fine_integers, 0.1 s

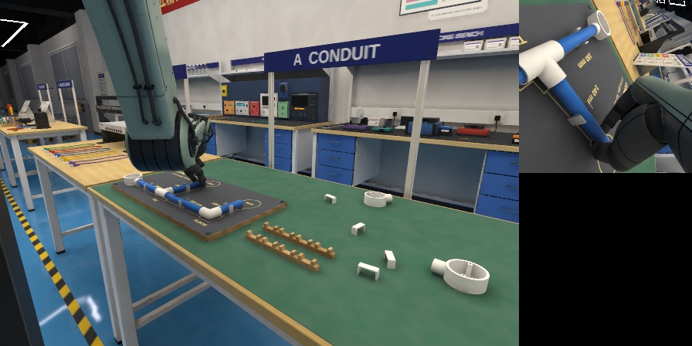R 304 626 35, 39 19 -90, -35 93 4, 6, tips 19 37 148, 22 70 150, 8 54 76, -13 52 68. Camera 90 -350 337, 40 87 -27, 91 -42 -1
30433,62571,3506,-4729,26629,1698,620,1929,3657,14843,2165,6998,15012,826,5376,7571,-1341,5187,6777

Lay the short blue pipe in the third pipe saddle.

30434,62562,3478,-4729,26634,1695,693,1932,3579,14844,2145,7072,15004,822,5374,7555,-1339,5195,6779
